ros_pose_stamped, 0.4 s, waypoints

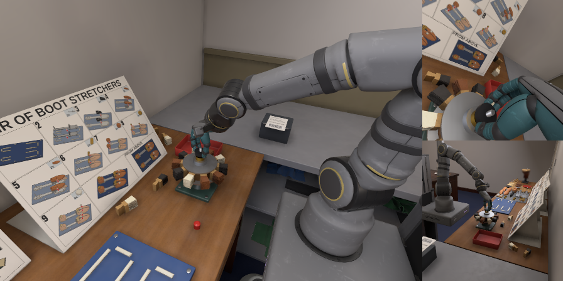R 415 -42 131, 0 1 -100, 81 -59 -1, 25, tips 14 20 104, 21 58 106, 5 58 105. Base. Camera 209 430 486, 30 -80 -53, -92 -38 6
pose: {position: {x: 0.4145, y: -0.0415, z: 0.1311}, orientation: {x: -0.892, y: -0.452, z: 0.000, w: 0.004}}
gripper: {position: 0.0255}
thumb: {thumb_x: 0.0135, thumb_y: 0.0201, thumb_z: 0.1043}
index: {index_x: 0.0208, index_y: 0.0583, index_z: 0.1059}
middle: {middle_x: 0.0049, middle_y: 0.0581, middle_z: 0.1053}
base: {forward: 0.0000, left: 0.0000, turn_left: 0.000}

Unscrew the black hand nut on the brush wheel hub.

pose: {position: {x: 0.4145, y: -0.0413, z: 0.1311}, orientation: {x: -0.669, y: -0.743, z: 0.003, w: 0.003}}
gripper: {position: 0.0107}
thumb: {thumb_x: 0.0135, thumb_y: 0.0354, thumb_z: 0.1003}
index: {index_x: 0.0192, index_y: 0.0484, index_z: 0.1034}
middle: {middle_x: 0.0049, middle_y: 0.0509, middle_z: 0.1029}
base: {forward: -0.0001, left: 0.0001, turn_left: 0.000}
